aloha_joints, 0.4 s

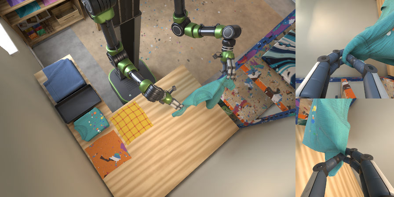R joints -3 9 103 35 -95 3, 637 -63 365, 77 49 -42, 61 -33 73, 0, tips 0 -7 145, 12 4 147, -12 0 146. L joints 14 15 117 31 -98 -32, 664 206 528, 84 -53 -12, -11 4 -99, 0, tips 0 8 145, 12 -3 148, -12 -1 146. Torso joints 836. Base. Camera 709 -445 1399, -20 22 -95, 57 82 7
[0.245, 0.255, 2.038, 0.538, -1.702, -0.557, 0.00, 0.000, 0.008, 0.145, 0.012, -0.003, 0.148, -0.012, -0.001, 0.146, -0.058, 0.156, 1.804, 0.611, -1.654, 0.048, 0.00, 0.000, -0.007, 0.145, 0.012, 0.004, 0.147, -0.012, 0.000, 0.146, 0.836, 0.000, 0.000, 0.000]

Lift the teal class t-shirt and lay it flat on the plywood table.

[0.222, 0.210, 2.077, 0.416, -1.663, -0.445, 0.00, 0.000, -0.019, 0.129, 0.012, 0.021, 0.135, -0.012, 0.019, 0.135, -0.130, 0.157, 1.957, 0.377, -1.648, 0.086, 0.00, 0.000, 0.019, 0.130, 0.012, -0.019, 0.135, -0.012, -0.018, 0.135, 0.836, 0.000, 0.000, 0.000]
